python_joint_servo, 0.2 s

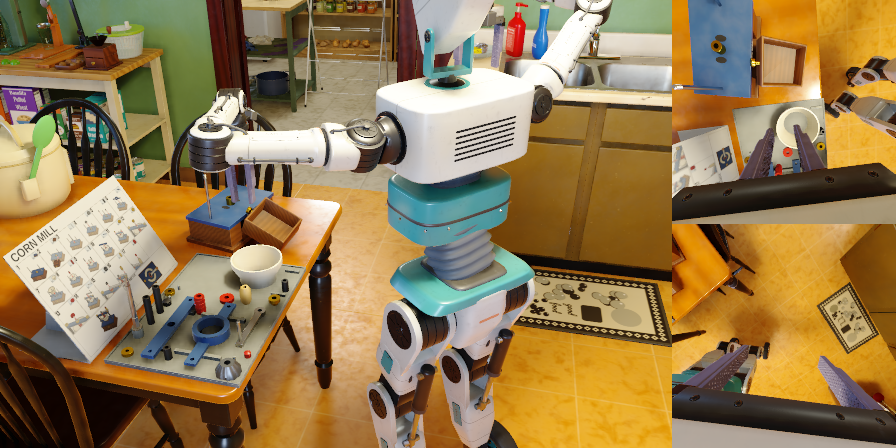R joints -9 127 33 100 -49 100 -152, 364 -355 1215, 0 0 -100, 0 -100 0, 128. L joints 115 75 -113 110 97 -88 -11, 400 382 986, -1 -2 -100, -70 -71 2, 36. Torso joints 392. Base. Camera -1011 911 1732, 76 -43 -49, -51 -86 -3
right.servo_j([-0.165, 2.223, 0.574, 1.750, -0.861, 1.747, -2.647])
right.gripper.move(0.128)
left.servo_j([1.999, 1.313, -1.973, 1.926, 1.691, -1.542, -0.189])
left.gripper.move(0.036)
torso.move(0.392)
base.move(0.000, 0.000, 0.000)

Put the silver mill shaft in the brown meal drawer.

right.servo_j([-0.165, 2.224, 0.574, 1.751, -0.862, 1.747, -2.647])
left.servo_j([2.002, 1.446, -1.955, 1.899, 1.644, -1.598, -0.339])
